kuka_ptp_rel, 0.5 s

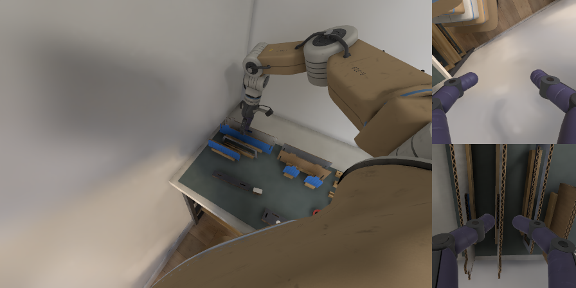R joints 89 38 -118 56 -65 19 -6, 451 -417 101, -4 7 -100, -46 89 8, 19, tips 0 -19 146, 0 18 147. L joints 10 143 49 130 -76 74 69, 180 297 503, 0 1 -100, 4 100 1, 60, tips 0 39 146, 0 -38 146. Torso joints 587. Base. Head -31 52. Camera 81 -40 650, 53 -32 -78, -52 -85 0

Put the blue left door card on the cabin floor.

R: PTP_REL {A1 -1.48, A2 -0.72, A3 -0.06, A4 -1.67, A5 1.21, A6 0.13, A7 -0.09}
R: GRIP(19.8)
L: PTP_REL {A1 -0.10, A2 0.04, A3 -0.05, A4 -0.07, A5 0.01, A6 -0.07, A7 -0.05}
L: GRIP(60.2)
